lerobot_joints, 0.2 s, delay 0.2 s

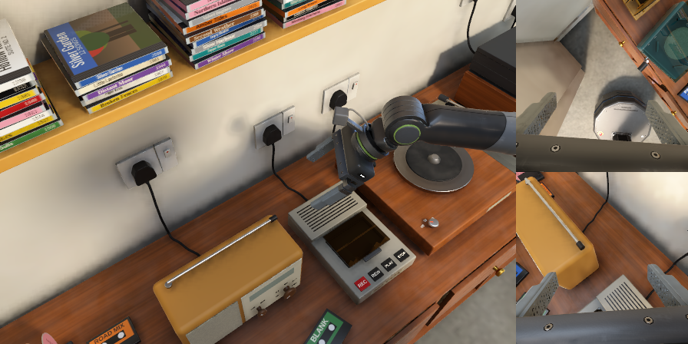R joints 1 44 98 48 -55 -6, 538 -437 977, 65 13 -75, 18 -98 -1, 110. L joints 49 11 68 14 -116 8, 642 234 1059, 0 0 -100, 0 -100 0, 110. Torso joints 867. Camera 525 70 1630, 16 -61 -78, -98 -19 -5
{"right_j1.pos": 1.4, "right_j2.pos": 43.7, "right_j3.pos": 97.7, "right_j4.pos": 48.2, "right_j5.pos": -55.2, "right_j6.pos": -5.8, "right_grip.pos": 100, "left_j1.pos": 48.9, "left_j2.pos": 11.5, "left_j3.pos": 68.2, "left_j4.pos": 13.8, "left_j5.pos": -115.8, "left_j6.pos": 8.3, "left_grip.pos": 100, "t1.pos": 866.5}

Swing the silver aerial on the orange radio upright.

{"right_j1.pos": 3.2, "right_j2.pos": 34.4, "right_j3.pos": 97.0, "right_j4.pos": 39.4, "right_j5.pos": -55.0, "right_j6.pos": -6.5, "right_grip.pos": 100, "left_j1.pos": 48.9, "left_j2.pos": 11.4, "left_j3.pos": 68.3, "left_j4.pos": 13.7, "left_j5.pos": -115.9, "left_j6.pos": 8.3, "left_grip.pos": 100, "t1.pos": 866.6}
